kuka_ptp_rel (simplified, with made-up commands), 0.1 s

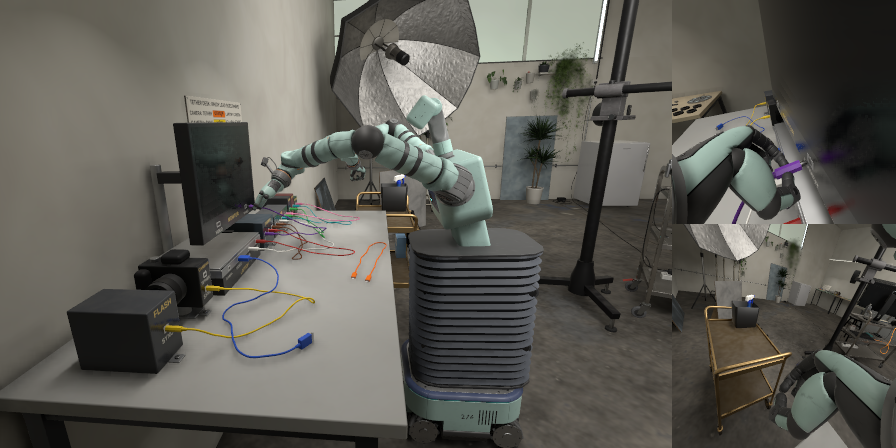R joints 145 83 -130 117 -140 143 -34, 444 -409 140, 29 -40 -87, -82 -58 0, 0, tips 14 32 90, 15 48 92, 5 36 62. L joints 131 52 -120 74 -133 95 -52, 726 301 167, 61 5 -79, 10 -99 1, 1, tips 14 -28 90, 16 -46 92, 5 -37 53. Torso joints 132. Base. Camera 361 1356 423, 10 -96 -27, -99 -10 -2

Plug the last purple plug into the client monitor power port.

R: GRIP(0.3)
L: PTP_REL {A1 -0.15, A2 -0.28, A3 0.06, A4 -0.46, A5 0.09, A6 -0.07, A7 -0.13}
L: GRIP(0.0)
